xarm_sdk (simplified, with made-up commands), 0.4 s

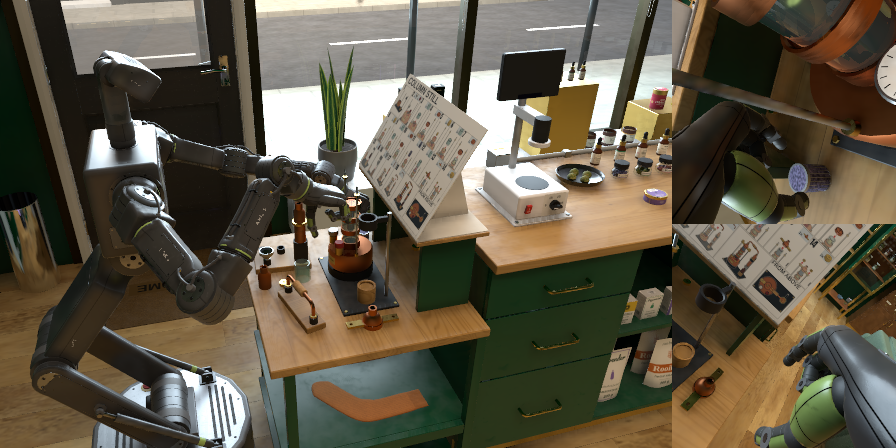R 472 -315 381, 17 3 -99, 97 18 17, 48, tips 15 4 124, 15 90 126, 6 43 74, -10 40 66, -21 39 59. L 691 139 94, 20 26 -94, -78 63 0, 33, tips 15 -14 124, 15 -80 125, 6 -43 74, -10 -40 66, -21 -40 59. Base. Camera 159 -1460 1074, 24 83 -50, 96 -28 -1
right.set_servo_cartesian([471.9, -315.1, 381.3, 170.3, -0.2, 100.3])
right.set_gripper_position(423)
right.move_thumb(14.9, 3.8, 124.3)
right.move_index(15.5, 90.0, 125.9)
right.move_middle(6.2, 43.2, 73.7)
right.move_ring(-9.8, 40.3, 65.9)
right.move_little(-21.1, 39.3, 59.3)
left.set_servo_cartesian([690.9, 138.5, 94.2, 179.8, 19.1, -128.9])
left.set_gripper_position(290)
left.move_thumb(15.0, -13.8, 124.3)
left.move_index(15.0, -79.7, 125.4)
left.move_middle(5.8, -43.5, 73.9)
left.move_ring(-9.7, -40.2, 65.6)
left.move_little(-21.0, -39.6, 59.2)
base.move(0.0, 0.0, 0.0)

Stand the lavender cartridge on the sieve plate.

right.set_servo_cartesian([471.5, -314.5, 381.6, 170.3, -0.2, 100.3])
right.set_gripper_position(424)
right.move_thumb(15.0, 4.1, 124.4)
right.move_index(15.4, 89.9, 125.9)
right.move_middle(6.3, 44.0, 73.0)
right.move_ring(-9.9, 40.2, 65.9)
right.move_little(-21.7, 39.4, 59.7)
left.set_servo_cartesian([701.2, 143.5, 77.5, 180.3, 23.3, -129.4])
left.set_gripper_position(291)
left.move_thumb(14.6, -13.4, 124.2)
left.move_index(15.0, -79.2, 125.4)
left.move_middle(6.6, -43.5, 74.2)
left.move_ring(-9.7, -40.2, 65.4)
left.move_little(-21.6, -39.5, 59.3)
base.move(0.0, -0.1, 0.0)
